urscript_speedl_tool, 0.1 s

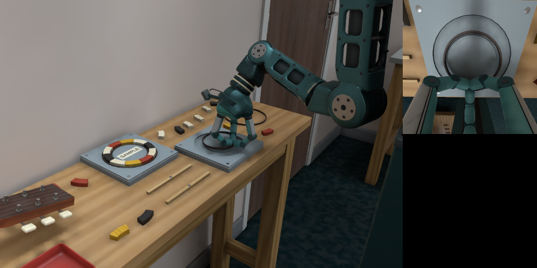R 96 479 898, 0 100 0, 91 0 40, 2, tips 0 -9 136, 6 4 137, -11 6 136. Base. Camera 508, 1 45 89, 100 -3 0

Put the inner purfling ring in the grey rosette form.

speedl(in_tool([-0.004, -0.003, 0.022, 0.00, 0.00, 0.00]), a=5)
rq_move(255)
set_thumb([0.000, 0.000, 0.000])
set_index([0.000, 0.000, 0.000])
set_middle([0.000, 0.000, 0.000])
set_base([0.000, 0.000, 0.00])
